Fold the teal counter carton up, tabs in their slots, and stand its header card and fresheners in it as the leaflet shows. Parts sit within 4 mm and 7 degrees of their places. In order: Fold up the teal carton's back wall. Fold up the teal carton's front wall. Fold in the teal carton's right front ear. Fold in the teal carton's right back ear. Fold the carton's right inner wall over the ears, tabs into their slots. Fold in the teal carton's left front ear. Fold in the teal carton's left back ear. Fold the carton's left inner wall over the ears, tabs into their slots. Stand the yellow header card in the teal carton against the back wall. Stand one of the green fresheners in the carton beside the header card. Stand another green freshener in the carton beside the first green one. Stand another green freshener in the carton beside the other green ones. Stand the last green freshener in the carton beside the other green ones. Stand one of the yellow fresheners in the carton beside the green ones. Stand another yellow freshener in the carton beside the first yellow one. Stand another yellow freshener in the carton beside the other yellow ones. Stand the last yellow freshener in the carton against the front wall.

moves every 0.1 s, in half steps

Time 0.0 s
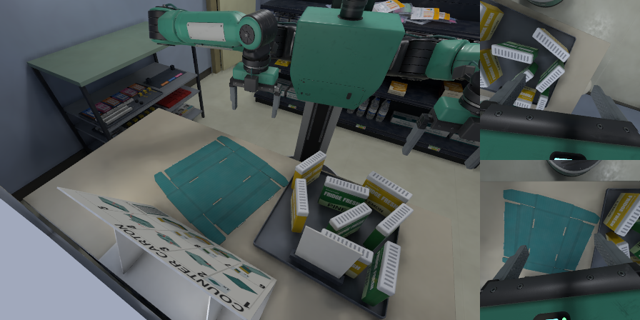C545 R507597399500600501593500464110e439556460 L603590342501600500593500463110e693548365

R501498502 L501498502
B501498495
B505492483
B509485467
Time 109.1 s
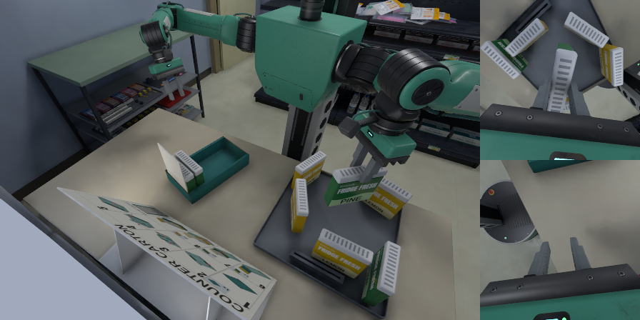C545 R439617453523594474426500432034e418574559 L559597338500600500486500599029e652561349

L388502537499544501500e403442463
L388502537500544503500e397448469
L388502537501544501500e392454472
R501498501 L388502537500544500500e388462476
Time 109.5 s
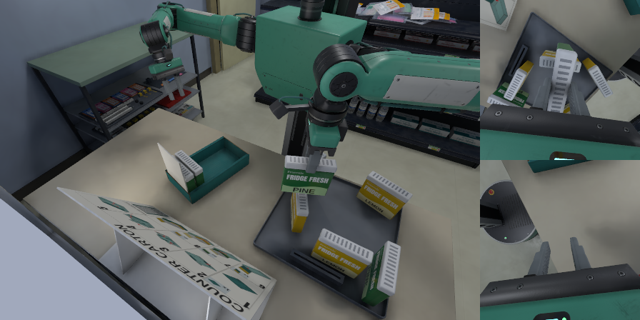C545 R439617453523594474426500432034e418574560 L533597346501600500520500598029e630549342

L388502537499544501500e385470482
L389502536500544503500e384476489
L389500536500544503500e384482495
L389500536499544501500e381488501
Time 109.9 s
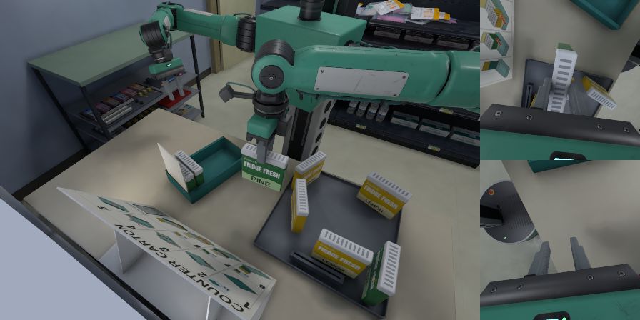C545 R439617453523594474426500432034e418574560 L508598354500600500552500585029e604543339

L391502537499544501500e380492508
L394508543499538501500e386498513
L397516551499530501500e386504519
L408526562499520501500e396508523
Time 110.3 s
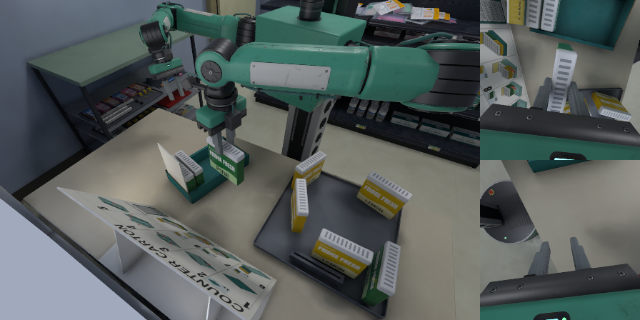C545 R438617453523594474426500432034e418574560 L485601365501600500572500569029e578542342

L421534572e405510525
L427538577501502501500e406512530
L431538576
L445534561
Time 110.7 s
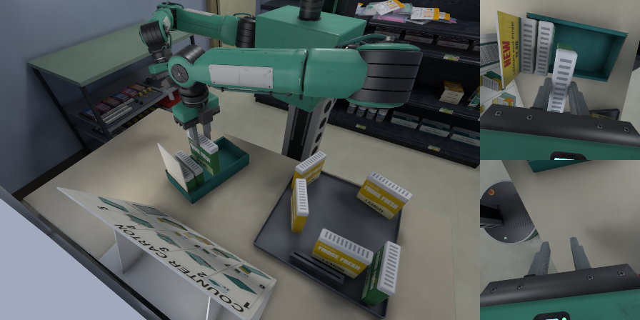C545 R438617453523594474426500432034e418573560 L468610381501600500574499567029e558545349

L462524544
L482510522
L497500506
hold
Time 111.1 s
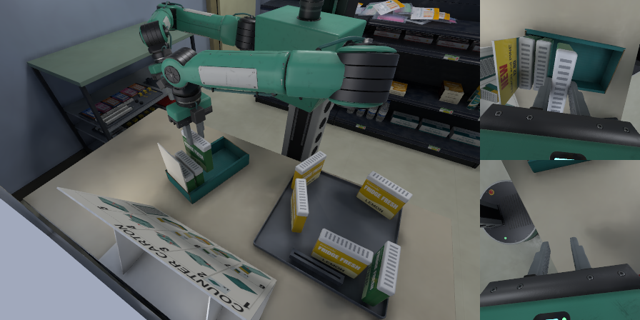C545 R438617453523594474426500432034e418573559 L464613386500600500574500567029e551546351

hold
hold
hold
hold
L506498500
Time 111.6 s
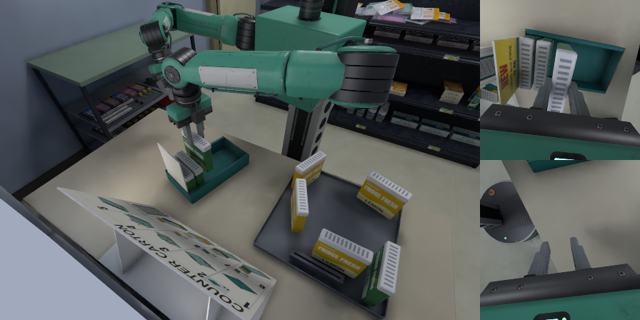C545 R438617453523594474426500432034e418573560 L464613386500600500574500567029e551546351

hold
hold
L503496500
hold
L503508500496500504500
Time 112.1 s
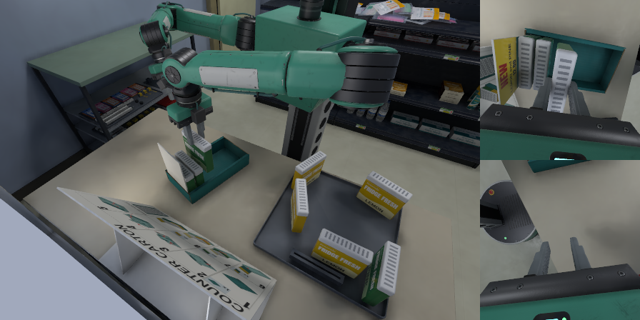C545 R438617453523594474426500432034e418573560 L465613385500600500574500567029e551546351

L503528500492500509500
L504544501490500513500
L506550503492500512500
L507546504493500507500
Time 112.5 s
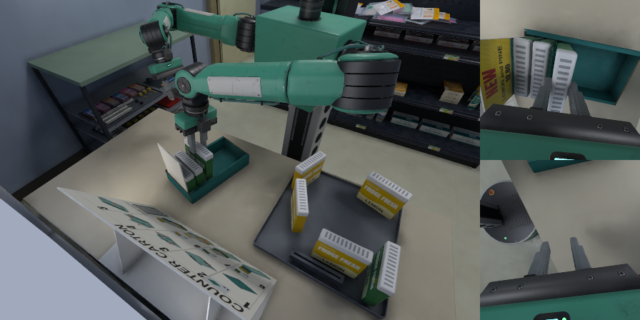C545 R438617453523594474426500432034e418573560 L465623386492599493574511567029e552548350

L504538501495500506500e494508500
L503528500
L503518500
L503512500
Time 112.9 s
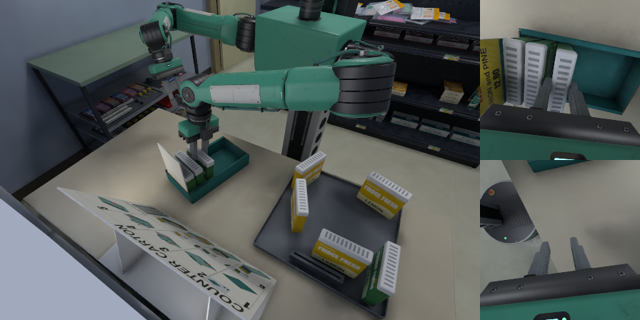C545 R438617453523594474426500432034e418573560 L465629386490599491573513567029e551550350

hold
hold
L503498500499500501510
L503498500499500501505
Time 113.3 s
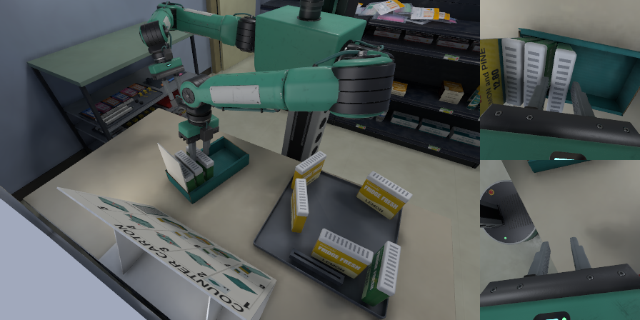C545 R438617453523594474426500432034e418573560 L465630386490599491573514567039e551550350

L503494500500500500500
L506470503
L510444501
L529434484500508500500
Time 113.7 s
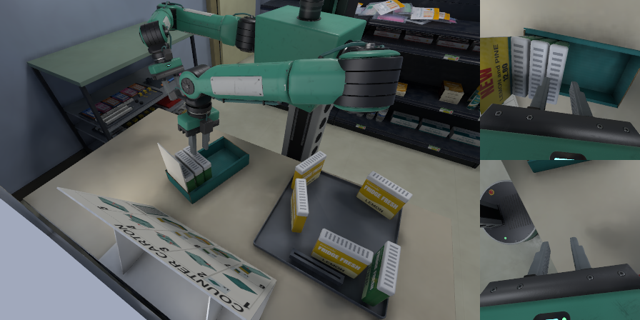C545 R438617453523594474426500432034e418573560 L466622386490599491574514566034e553547350

L553438465501516499500
L573460446500524497500
L589488432500528497500e595506460
L594498427501530496500e604512463
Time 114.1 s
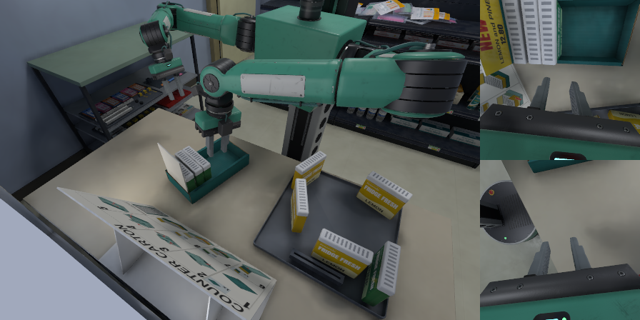C545 R439617453523594474426500432034e418573559 L483615372490599493585512551034e571545343

L594498427500532494500e604518469
L594498429500532494500e604522474
L596498428501532496500e607524480
L596498428500530497500
